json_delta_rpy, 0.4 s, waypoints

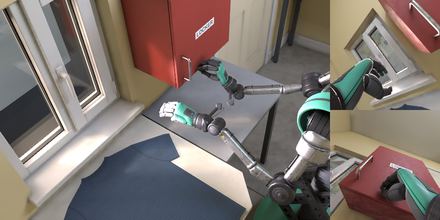R 631 87 1107, 92 38 12, -11 -4 99, 0, tips 15 43 124, 21 52 126, 4 51 125, -12 50 121, -28 53 109. L 573 381 1099, 75 16 -64, -62 -13 -77, 40, tips 15 -20 124, 21 -74 125, 4 -74 125, -12 -74 121, -27 -77 109. Base. Camera -113 1062 2169, 49 -47 -73, -76 -64 -9

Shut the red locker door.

{"right": {"position": {"x": -16.3, "y": -7.1, "z": -1.6}, "rotation": {"roll": 0.0, "pitch": 0.1, "yaw": 0.1}, "thumb": {"thumb_x": 0.1, "thumb_y": 3.1, "thumb_z": -1.0}, "index": {"index_x": 0.0, "index_y": -3.2, "index_z": -1.1}, "middle": {"middle_x": 0.1, "middle_y": 0.4, "middle_z": -0.3}, "ring": {"ring_x": -0.2, "ring_y": 0.9, "ring_z": 0.6}, "little": {"little_x": 0.2, "little_y": 0.6, "little_z": 0.0}}, "left": {"position": {"x": 0.7, "y": -0.2, "z": -0.3}, "grip": 0.42, "thumb": {"thumb_x": 0.1, "thumb_y": 0.2, "thumb_z": 0.0}, "middle": {"middle_x": 0.0, "middle_y": -0.6, "middle_z": 0.0}, "ring": {"ring_x": 0.0, "ring_y": -0.1, "ring_z": 0.0}, "little": {"little_x": -0.1, "little_y": 0.6, "little_z": 0.0}}, "base": {"forward": 0.1, "left": 0.0, "turn_left": 0.0}}
